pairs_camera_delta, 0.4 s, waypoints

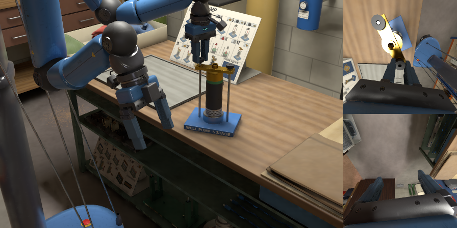R -40 44 961, 31 91 27, 58 -41 71, 94. L 98 -191 1443, 2 87 49, -82 29 -49, 25. Base. Camera 794, -2 -87 -49

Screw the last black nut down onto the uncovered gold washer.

R: position x=+0 y=+0 z=+0 | L: position x=+1 y=+5 z=+3 rotation rx=+0.0 ry=+0.1 rz=-0.1 grip=-6 | base forward=+0 left=+0 turn_left=+0.0
